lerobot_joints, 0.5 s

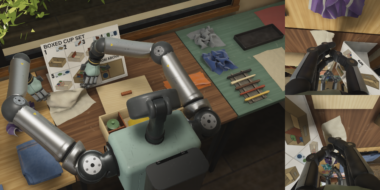R joints 111 -1 -125 61 -45 44 -14, 649 75 129, -3 34 -94, -100 -3 2, 0, tips 0 -7 145, 23 -3 145, 0 8 149, -23 -4 145. L joints 112 36 -125 65 -66 43 -57, 653 291 133, 0 -35 -94, 100 0 -1, 0, tips 0 2 144, 23 -1 145, 0 -11 149, -23 -1 145. Torso joints 613. Base. Camera -525 382 1554, 55 -30 -78, -42 -91 5
{"right_j1.pos": 110.9, "right_j2.pos": -1.0, "right_j3.pos": -125.4, "right_j4.pos": 60.5, "right_j5.pos": -44.6, "right_j6.pos": 44.1, "right_j7.pos": -14.2, "right_grip.pos": 0, "right_thumb_x.pos": 0.0, "right_thumb_y.pos": -6.9, "right_thumb_z.pos": 145.4, "right_index_x.pos": 23.0, "right_index_y.pos": -3.2, "right_index_z.pos": 145.0, "right_middle_x.pos": 0.0, "right_middle_y.pos": 8.1, "right_middle_z.pos": 149.3, "right_ring_x.pos": -23.0, "right_ring_y.pos": -3.6, "right_ring_z.pos": 144.8, "left_j1.pos": 112.4, "left_j2.pos": 36.3, "left_j3.pos": -125.4, "left_j4.pos": 65.3, "left_j5.pos": -65.8, "left_j6.pos": 42.9, "left_j7.pos": -56.9, "left_grip.pos": 0, "left_thumb_x.pos": 0.0, "left_thumb_y.pos": 1.5, "left_thumb_z.pos": 143.5, "left_index_x.pos": 23.0, "left_index_y.pos": -1.0, "left_index_z.pos": 144.8, "left_middle_x.pos": 0.0, "left_middle_y.pos": -11.4, "left_middle_z.pos": 148.6, "left_ring_x.pos": -23.0, "left_ring_y.pos": -0.7, "left_ring_z.pos": 144.9, "t1.pos": 613.1, "forward.pos": 0.0, "left.pos": 0.0, "turn_left.pos": 0.0}

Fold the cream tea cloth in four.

{"right_j1.pos": 110.8, "right_j2.pos": -1.0, "right_j3.pos": -125.5, "right_j4.pos": 60.5, "right_j5.pos": -44.5, "right_j6.pos": 44.0, "right_j7.pos": -14.4, "right_grip.pos": 0, "right_thumb_x.pos": 0.0, "right_thumb_y.pos": 1.8, "right_thumb_z.pos": 141.7, "right_index_x.pos": 23.0, "right_index_y.pos": -3.0, "right_index_z.pos": 144.7, "right_middle_x.pos": 0.0, "right_middle_y.pos": -2.8, "right_middle_z.pos": 144.9, "right_ring_x.pos": -23.0, "right_ring_y.pos": -3.4, "right_ring_z.pos": 144.8, "left_j1.pos": 112.4, "left_j2.pos": 36.8, "left_j3.pos": -124.9, "left_j4.pos": 66.7, "left_j5.pos": -66.0, "left_j6.pos": 41.5, "left_j7.pos": -55.5, "left_grip.pos": 0, "left_thumb_x.pos": 0.0, "left_thumb_y.pos": -3.5, "left_thumb_z.pos": 140.7, "left_index_x.pos": 23.0, "left_index_y.pos": -1.5, "left_index_z.pos": 145.2, "left_middle_x.pos": 0.0, "left_middle_y.pos": -1.9, "left_middle_z.pos": 145.3, "left_ring_x.pos": -23.0, "left_ring_y.pos": -1.2, "left_ring_z.pos": 145.3, "t1.pos": 613.1, "forward.pos": 0.0, "left.pos": -0.3, "turn_left.pos": 0.0}
